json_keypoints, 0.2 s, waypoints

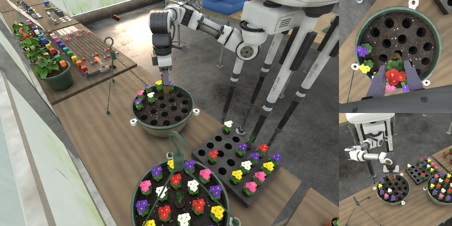R 706 52 1109, -1 0 -100, 26 97 0, 33. Base. Camera 910 635 1557, -23 -64 -73, -92 39 -5
{"arm": {"points": [707.1, 51.9, 1228.8, 699.1, 26.8, 1108.8, 712.8, 78.1, 1108.9]}, "base": [0.0, 0.0, 0.000]}

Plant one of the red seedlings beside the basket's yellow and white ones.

{"arm": {"points": [714.7, 9.8, 1225.8, 706.9, -15.9, 1106.0, 720.1, 34.3, 1105.6]}, "base": [-0.5, -0.1, 0.000]}
